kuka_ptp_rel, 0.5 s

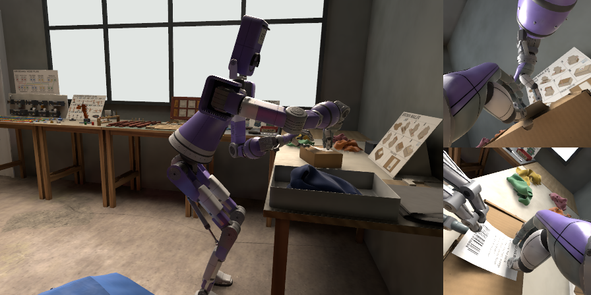R joints 105 5 -66 60 91 -75 -49, 562 105 884, 0 0 -100, -12 99 0, 28, tips 15 25 124, 21 68 125, 4 68 125, -12 70 122. L joints 28 13 -48 124 -87 -66 71, 470 75 906, 87 27 -42, -40 -13 -91, 20, tips 15 -29 124, 24 -64 125, 7 -64 125, -10 -40 66. Torso joints 358. Base. Camera 353 -1458 1165, -21 96 -20, 97 22 2

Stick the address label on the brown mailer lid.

R: GRIP(35.2)
R: SET_middle({middle_x 0.0, middle_y 1.4, middle_z 0.3})
L: PTP_REL {A1 -4.78, A2 -0.76, A3 -3.79, A4 2.36, A5 -4.64, A6 -2.35, A7 -0.78}
L: GRIP(19.8)
